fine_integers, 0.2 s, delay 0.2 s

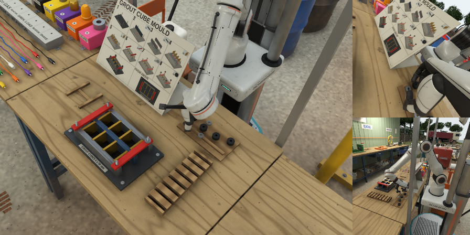R 428 110 33, -1 -1 -100, -77 -64 1, 16, tips 24 40 155, 24 94 157, 9 62 105, -14 57 94, -30 55 84. Base. Camera 1090 584 1011, -50 -40 -77, -69 72 7
42819,11027,3303,28365,-13244,-113,1642,2421,4002,15495,2410,9382,15661,908,6165,10498,-1406,5704,9420,-3031,5547,8428,0,0,0

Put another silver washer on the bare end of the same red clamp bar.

42719,10947,2398,28290,-13214,-159,1667,2428,4008,15495,2478,9377,15658,828,6139,10492,-1367,5690,9411,-2944,5529,8410,-17,4,0
